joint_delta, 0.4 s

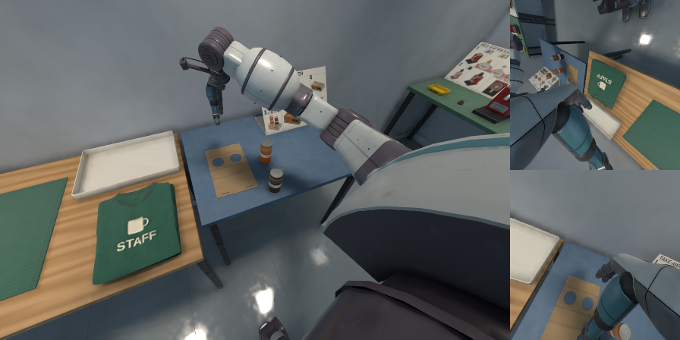R joints 62 46 -36 98 48 -102 58, 724 -334 278, -24 19 -95, 84 -45 -30, 119, tips 21 -14 152, 30 130 154, 6 130 154. L joints 35 107 -25 140 82 -35 -80, 513 367 407, 86 19 -47, 13 82 56, 85, tips 21 14 152, 22 -129 153, 9 -55 93. Torso joints 545. Base. Head -38 50. Camera 119 -47 720, 51 -40 -77, -62 -79 0

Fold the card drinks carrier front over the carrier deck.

R504500501502501497500500t500500500i500500500m500500500 L581389414503514512744499t500500500i501500500m500500500 T498 B500500500
